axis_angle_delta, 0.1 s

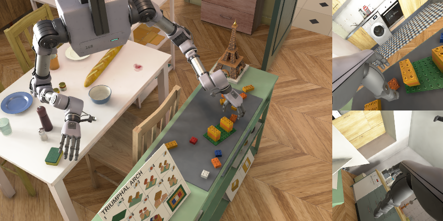R 454 -291 1104, 54 -45 -71, 79 -1 61, 96, tips 15 -12 123, 26 105 124, 5 106 125, -16 106 122, -40 102 103. L 372 565 875, 0 0 -100, -85 -53 0, 76, tips 15 -1 124, 25 -92 125, 5 -92 125, -11 -40 66, -27 -37 59. Base. Camera 1493 -301 2356, -63 27 -72, 42 91 -3

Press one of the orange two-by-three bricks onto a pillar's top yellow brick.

right position: 0.0 0.0 0.0
left position: -0.7 1.4 -2.0; rotation: 0.00 0.00 1.00 5.5; gripper: 7.5; thumb: 0.0 0.0 0.0; index: 0.0 -0.1 0.0; middle: 0.0 0.0 0.0; ring: 0.0 0.0 0.0; little: 0.0 -0.1 -0.1
base: 0.0 0.0 0.0
